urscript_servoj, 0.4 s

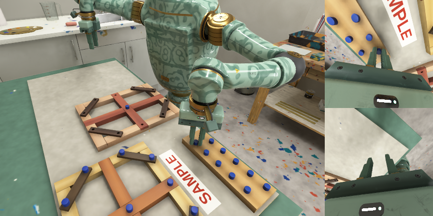R joints 120 68 -90 131 -117 121 79, 386 -278 140, 0 -1 -100, -84 -55 0, 36. L joints 80 71 -63 101 124 -119 -79, 484 423 44, 0 0 -100, 54 -84 0, 13. Torso joints 240. Base. Camera 839 612 454, -59 -54 -60, -68 73 1
servoj([2.0910, 1.1834, -1.5746, 2.2780, -2.0333, 2.1165, 1.3783]) # right
rq_move(172) # right
servoj([1.3963, 1.2468, -1.1067, 1.7599, 2.1692, -2.0757, -1.3854]) # left
rq_move(224) # left
set_torso([0.240])
set_base([0.000, 0.000, 0.0000])

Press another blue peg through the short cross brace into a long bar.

servoj([1.5281, 1.2214, -1.1246, 1.7786, 2.3233, -2.2378, -1.2345]) # left
rq_move(255) # left
